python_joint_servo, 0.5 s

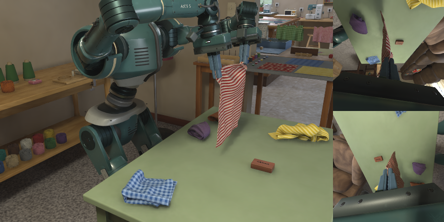R joints 120 28 -99 106 106 -85 -14, 432 -67 1111, 21 2 -98, -98 1 -21, 2. L joints 92 60 -70 114 -72 79 141, 432 162 1110, 17 -50 -85, 98 -3 21, 2. Torso joints 395. Base. Camera 849 -977 1362, -52 78 -35, 83 55 -2
right.servo_j([2.101, 0.486, -1.720, 1.844, 1.844, -1.482, -0.238])
right.gripper.move(0.002)
left.servo_j([1.605, 1.045, -1.217, 1.983, -1.252, 1.374, 2.469])
left.gripper.move(0.002)
torso.move(0.395)
base.move(0.000, 0.000, 0.000)

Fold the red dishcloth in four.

right.servo_j([2.099, 0.488, -1.718, 1.844, 1.845, -1.482, -0.242])
right.gripper.move(0.000)
left.servo_j([1.605, 1.043, -1.217, 1.982, -1.252, 1.375, 2.469])
left.gripper.move(0.004)
